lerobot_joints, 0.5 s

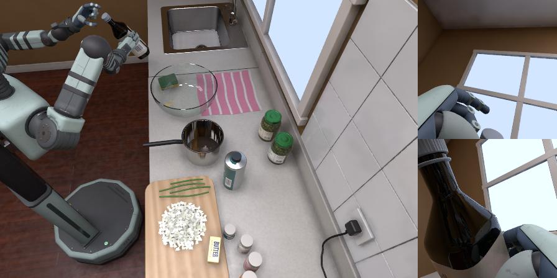R joints 130 -1 37 104 14 65 42, 613 62 233, 62 73 -29, 75 -46 47, 63, tips 11 5 104, 17 81 106, 2 79 106, -12 78 102. L joints 78 65 101 120 -23 9 -39, 528 108 365, 27 -96 5, -75 -24 -61, 40, tips 13 -3 104, 13 -76 105, 5 -37 62, -8 -34 55. Torso joints 759. Camera -43 -899 965, 47 34 -81, 60 -80 1
{"right_j1.pos": 129.5, "right_j2.pos": -1.3, "right_j3.pos": 37.0, "right_j4.pos": 104.4, "right_j5.pos": 14.2, "right_j6.pos": 65.2, "right_j7.pos": 41.9, "right_grip.pos": 78, "right_thumb_x.pos": 10.8, "right_thumb_y.pos": 4.7, "right_thumb_z.pos": 104.4, "right_index_x.pos": 17.0, "right_index_y.pos": 81.1, "right_index_z.pos": 106.5, "right_middle_x.pos": 2.0, "right_middle_y.pos": 79.1, "right_middle_z.pos": 106.0, "right_ring_x.pos": -11.6, "right_ring_y.pos": 77.7, "right_ring_z.pos": 102.3, "left_j1.pos": 77.6, "left_j2.pos": 65.1, "left_j3.pos": 101.4, "left_j4.pos": 120.0, "left_j5.pos": -22.6, "left_j6.pos": 8.6, "left_j7.pos": -39.4, "left_grip.pos": 50, "left_thumb_x.pos": 12.9, "left_thumb_y.pos": -3.4, "left_thumb_z.pos": 104.3, "left_index_x.pos": 12.9, "left_index_y.pos": -75.7, "left_index_z.pos": 105.1, "left_middle_x.pos": 5.2, "left_middle_y.pos": -36.8, "left_middle_z.pos": 62.3, "left_ring_x.pos": -8.3, "left_ring_y.pos": -33.8, "left_ring_z.pos": 55.4, "t1.pos": 758.9}

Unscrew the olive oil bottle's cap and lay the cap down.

{"right_j1.pos": 137.3, "right_j2.pos": -10.1, "right_j3.pos": 10.3, "right_j4.pos": 100.9, "right_j5.pos": -29.5, "right_j6.pos": 48.4, "right_j7.pos": 26.1, "right_grip.pos": 59, "right_thumb_x.pos": 13.5, "right_thumb_y.pos": 47.8, "right_thumb_z.pos": 93.6, "right_index_x.pos": 17.0, "right_index_y.pos": 67.8, "right_index_z.pos": 108.0, "right_middle_x.pos": 2.6, "right_middle_y.pos": 63.1, "right_middle_z.pos": 104.6, "right_ring_x.pos": -10.0, "right_ring_y.pos": 68.6, "right_ring_z.pos": 102.5, "left_j1.pos": 93.4, "left_j2.pos": 64.4, "left_j3.pos": 99.9, "left_j4.pos": 108.1, "left_j5.pos": -1.3, "left_j6.pos": -15.9, "left_j7.pos": -52.4, "left_grip.pos": 50, "left_thumb_x.pos": 13.0, "left_thumb_y.pos": -3.3, "left_thumb_z.pos": 104.3, "left_index_x.pos": 13.2, "left_index_y.pos": -75.2, "left_index_z.pos": 104.9, "left_middle_x.pos": 5.2, "left_middle_y.pos": -36.5, "left_middle_z.pos": 62.8, "left_ring_x.pos": -8.3, "left_ring_y.pos": -33.8, "left_ring_z.pos": 55.5, "t1.pos": 760.1}
